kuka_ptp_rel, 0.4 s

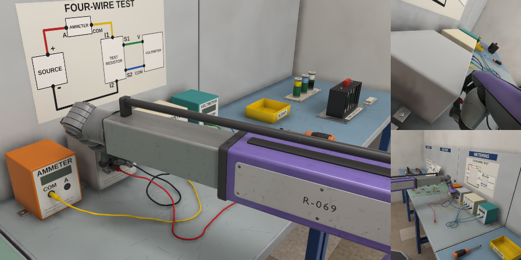R joints 15 90 237 -38 -86 103, 747 -311 52, 18 -7 -98, -39 -92 0, 0, tips 16 39 104, 19 57 103, 7 32 70, -8 28 64, -17 31 57. Torso joints 628. Base. Camera 304 426 532, 26 -88 -40, -96 -28 0

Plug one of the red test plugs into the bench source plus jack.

PTP_REL {A1 0.10, A2 -0.02, A3 9.1, A4 -0.04, A5 0.00, A6 0.06}
SET_thumb({thumb_x -0.8, thumb_y -0.6, thumb_z 2.0})
SET_index({index_x 0.7, index_y -0.6, index_z -3.4})
SET_base({forward -0.3, left 0.1, turn_left 0.00})
